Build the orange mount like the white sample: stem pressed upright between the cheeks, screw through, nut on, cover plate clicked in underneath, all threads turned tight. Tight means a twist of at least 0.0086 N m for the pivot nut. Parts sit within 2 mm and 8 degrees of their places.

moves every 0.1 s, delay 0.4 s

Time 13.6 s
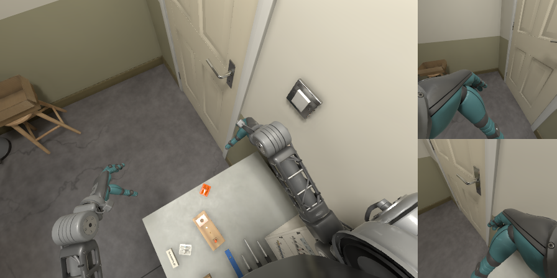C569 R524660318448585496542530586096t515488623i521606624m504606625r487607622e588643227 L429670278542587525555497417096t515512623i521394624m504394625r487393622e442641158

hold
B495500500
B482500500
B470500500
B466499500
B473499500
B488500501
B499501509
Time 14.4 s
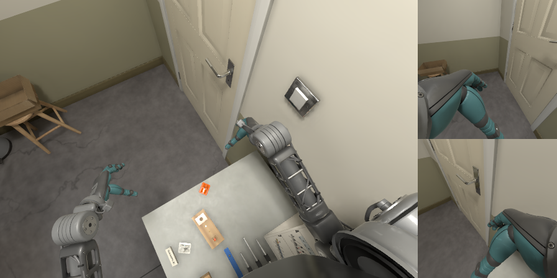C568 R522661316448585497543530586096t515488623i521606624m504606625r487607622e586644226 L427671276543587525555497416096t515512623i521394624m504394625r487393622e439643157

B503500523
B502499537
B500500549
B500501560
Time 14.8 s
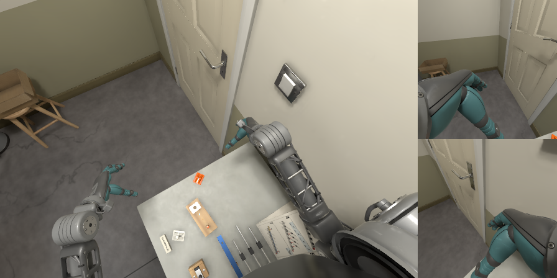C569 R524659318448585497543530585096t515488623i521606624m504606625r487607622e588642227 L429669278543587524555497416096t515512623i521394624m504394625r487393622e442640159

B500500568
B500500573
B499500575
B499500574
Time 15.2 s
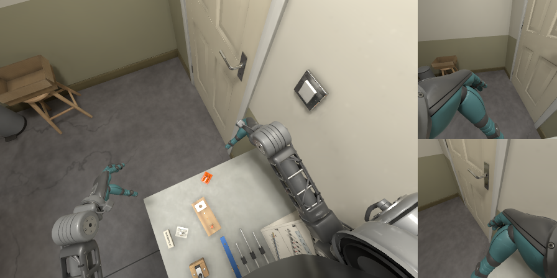C570 R522661315448585495540530587096t515488623i521606624m504606625r487607622e590644224 L428671271542587526557497418096t515512623i521394624m504394625r487393622e444642154

B500500570
B500500564
B500500555
B500500543
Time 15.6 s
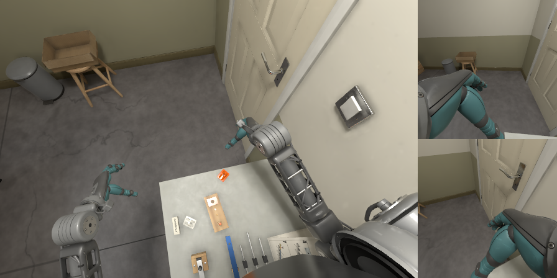C569 R523661316448585495540530587096t515488623i521606624m504606625r487607622e591644226 L429670273542587526558497418096t515512623i521394624m504394625r487393622e445642156

B500500530
B500500516
hold
hold
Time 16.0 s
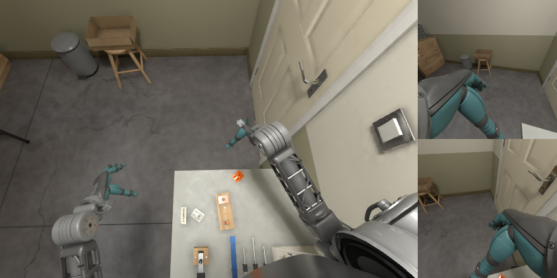C569 R520661320448585496541530586096t515488623i521606624m504606625r487607622e586644229 L426671278542587525556497417096t515512623i521394624m504394625r487393622e440642160

hold
hold
hold
Lm500501500
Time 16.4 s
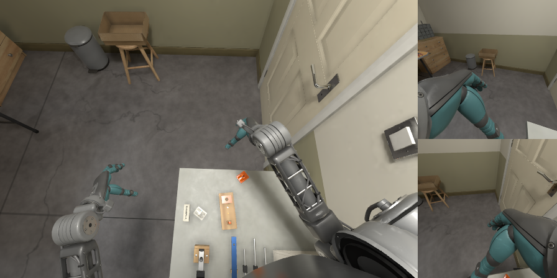C569 R523662320448585496542530586096t515488623i521606624m504606625r487607622e588645229 L428672280543587525555497417096t515512623i521394624m504394625r487393622e441643160

Li498500500m500515500r500508501
Li496500500m500547485r500538496
Li495500500m501554465r502562471
Lm502539454r503552451
Li498500500m502516466r503524452
Lr501504478
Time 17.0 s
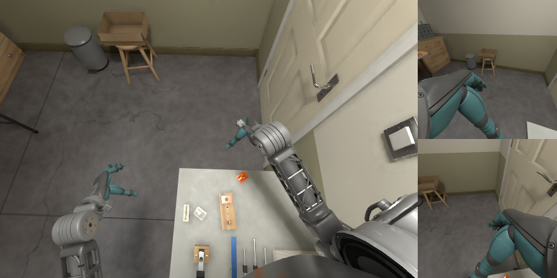C569 R523662320448585496542530586096t515488623i521606624m504606625r487607622e588645229 L428672280543587525555497417096t515512623i521394624m504398625r487395622e441643160

Lr500501493
Lr500500497
R499500500 Lm500500499
R496498502501499500500 Lr500499498
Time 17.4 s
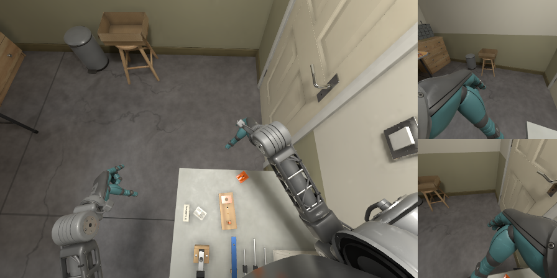C569 R523662320448585496542530586096t515488623i521606624m504606625r487607622e588645229 L428672280543587525555497417072t515512623i516396624m506455579r490460575e441643160

R489495506503496501500
R481492511505494501500e499503517
R473489514507492502500e499503525
R466485516509489502500e497503530
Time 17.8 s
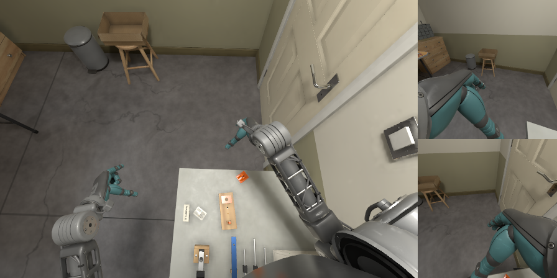C569 R523662320448585496542530586096t515488623i521606624m504606625r487607622e588645229 L428672280543587525555497417072t515512623i515394624m506457575r490460567e441643160

R461481517511487502500e495503535
R457478519512485502500e495501541
R455476519514484501500e495498545
R454474519516484500500e495494548
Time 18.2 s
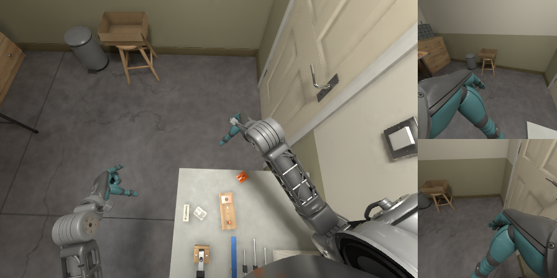C569 R516659324447585498535524591096t515488623i521606624m504606625r487607622e587646236 L428672280542587525555497417072t515512623i515394624m506456574r490460566e441643160

R455473519516484499500e494491550
R457473519517484498500e494487551
R461474519517485497500e496483551
R466476520517486496500e497479549
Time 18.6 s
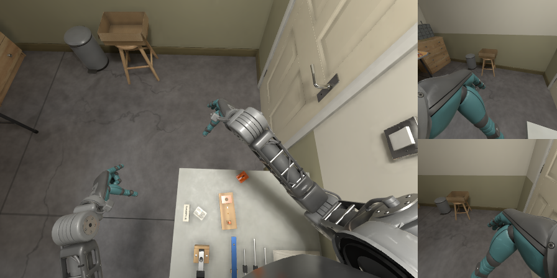C569 R498650332445584501514508599096t515488623i521606624m504606625r487607622e585646253 L428671280542587525555497417072t515512623i515394624m506456574r490460566e441643160

R471477521518487495500e498476546
R476478522517488494500e499474543
R482480523516490494500e500473539
R487482523514492494500e501473533
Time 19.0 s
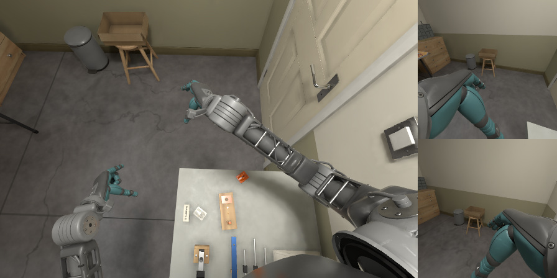C569 R480639341447584510491483598096t515488623i521606624m504606625r487607622e582641275 L428672280542587525555497417072t515512623i515394624m506456574r490460566e441643160

R491484523513494494500e502474528
R494486522511495495500e502476524
R497488519509496496500e503479519
R499490516508497496500e503483514
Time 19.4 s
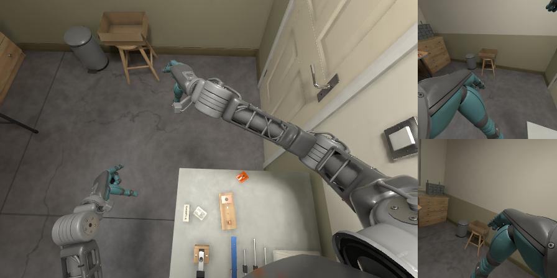C569 R469629351452585522472461588096t515488623i521606624m504606625r487607622e581630294 L428671280542587525555497417072t515512623i515394624m506456574r490460566e441643160

R500492512506498497500e502487510
R500495508503499498500e502492506
Re501496503
R500500501
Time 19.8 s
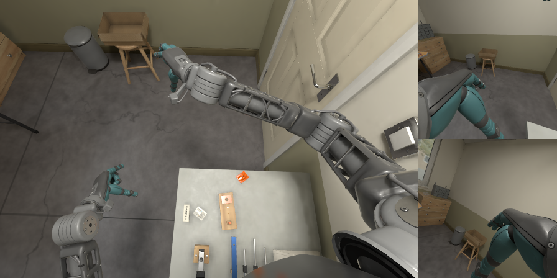C569 R467622362458584534462449577096t515488623i521606624m504606625r487607622e582618305 L428671280543587525555497417072t515512623i515394624m506456574r490460566e441643160

hold
hold
R500501500 L500501500
R500506500e500506500 L500506500e500506500
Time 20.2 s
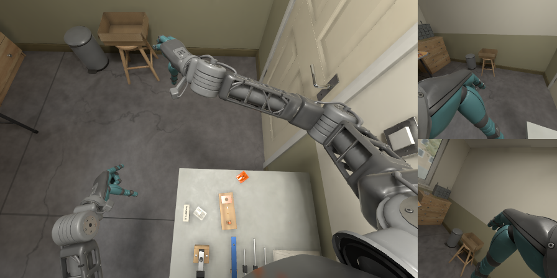C569 R467620365459583537459447574096t515488623i521606624m504606625r487607622e583616307 L428672280543587525555497417072t515512623i515394624m506456574r490460566e441643160

R500514500e500515500 L500514500e500515500
R500522500e500522499 L500521500e500521500
R500525500e501523499 L500524500e501522500
R500525500501500500500e501523499 L500525500e501521499
R500523500e501522499 L500523500e500521499
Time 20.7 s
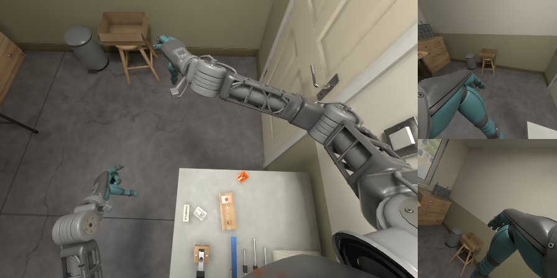C569 R467621365459583537459447574096t515488623i521606624m504606625r487607622e583616307 L428673280542587525555497417072t515512623i515394624m506456574r490460566e441644160

R500517499e500520501 L500517500e499521500
Re500512502 L500508500e499514501
hold
R500499501
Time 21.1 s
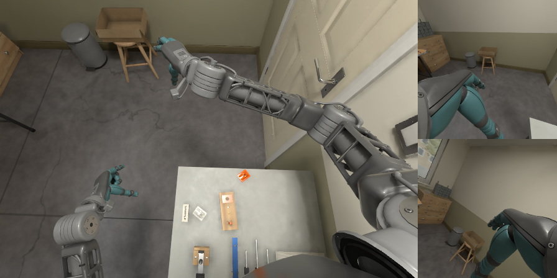C569 R466622363459583538460447574096t515488623i521606624m504606625r487607622e581616304 L426673278543587524555497416072t515512623i515394624m506456574r490460566e440643158

hold
hold
hold
L502501501
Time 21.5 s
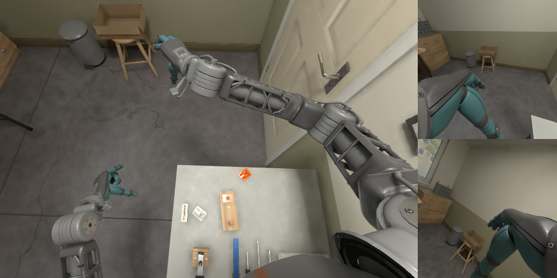C568 R465617365459583537458446573096t515488623i521606624m504606625r487607622e581613309 L427668280542587525556497417072t515512623i515394624m506456574r490460566e442640160

L507503503499500498500
L515506507498500497500e501503507
L523508511497500496500e502503510
R500500500 L532510514496500494500e504504514
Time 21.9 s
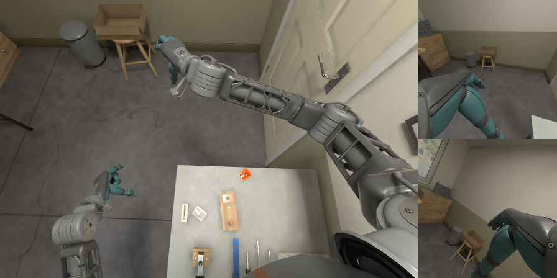C568 R465617366459583537458446574096t515488623i521606624m504606625r487607622e581613309 L427669280542587525556497417072t515512623i515394624m506456574r490460566e442640160

L541512516495500493500e505505517
L549514517494500493500e506506520
L556513518494501493500e507506523
L562512518493501494500e508505526
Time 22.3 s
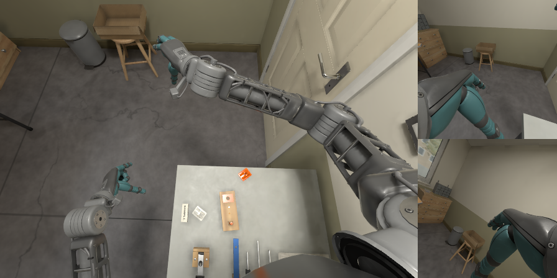C568 R465617365459583537458446574096t515488623i521606624m504606625r487607622e581613309 L435671283547586522556491418072t515512623i515394624m506456574r490460566e443641163

L567511517492501495500e509504529
L571509515492501497500e509503531
L572507511493502500500e509501531
L571506507494502502500e509500532
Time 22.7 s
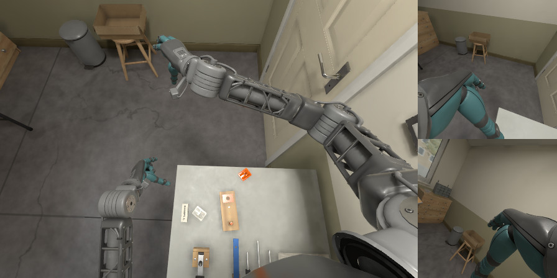C568 R465617365459583537458447574096t515488623i521606624m504606625r487607622e581613309 L457677290556582514554478419072t515512623i515394624m506456574r490460566e445643171

L569505504496501503500e510499532
L565504501497501505500e510498532
L560503498499501507500e509496531
L553503496501500508500e509494530
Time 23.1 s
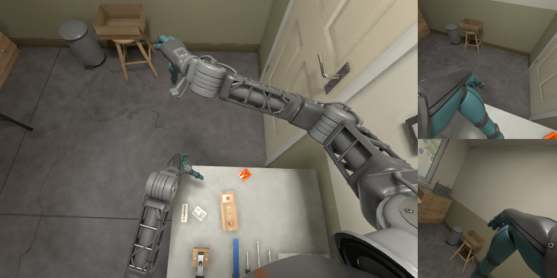C568 R465617365459583537458446573096t515488623i521606624m504606625r487607622e581613309 L488681296558581504551468421072t515512623i515394624m506456574r490460566e449644184

L546503495503500509500e508493527
L540503494505500509500e508493526
L533503494506500509500e507493523
L526502494507500508500e506493520
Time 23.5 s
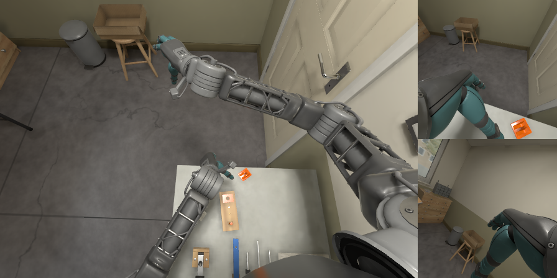C568 R465617365459583537458446573096t515488623i521606624m504606625r487607622e581613309 L517683296549587501554471421072t515512623i515394624m506456574r490460566e454643201

L521501495508500507500e505494517
L516501496507500506500e505495515
L512501497506500505500e504495512
L509501499505500504500e503496509
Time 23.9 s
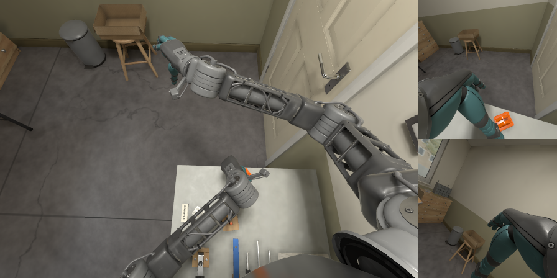C568 R465617365459583537458447574096t515488623i521606624m504606625r487607622e581613309 L530684294538592508557483419072t515512623i515394624m506456574r490460566e457641209

L506501499504500503500e502497506
hold
hold
hold
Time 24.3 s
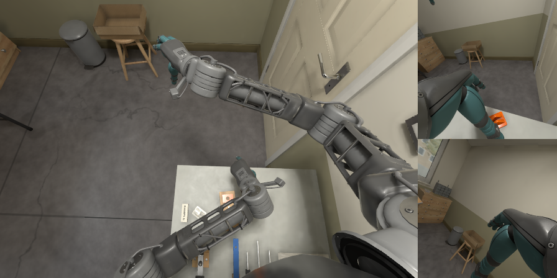C568 R465617365459583537458446574096t515488623i521606624m504606625r487607622e581613309 L536685293529594518558498419072t515512623i515394624m506456574r490460566e459638217

L500520499t500491502i500509502
L501537499t500488502i500511502
L500529499500500499500t500487501i500513500
Lt500491498i500511494
